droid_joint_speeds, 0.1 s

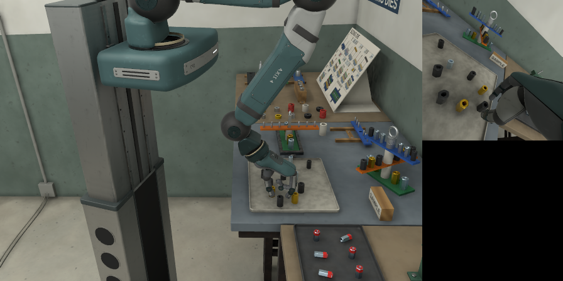R joints -12 83 131 -71 5, 340 76 49, -1 5 -100, 99 13 0, 15, tips 15 26 124, 15 68 126, 6 43 74. Torso joints 932. Base. Camera 507 -787 662, -34 82 -46, 93 36 -4

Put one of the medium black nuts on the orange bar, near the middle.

[-0.05, 0.12, -0.12, -0.01, 0.02, 0.84, 0.000, 0.000, 0.000, 0.000, 0.000, 0.000, 0.000, 0.000, 0.000, 0.000, 0.000, 0.000, 0.00]
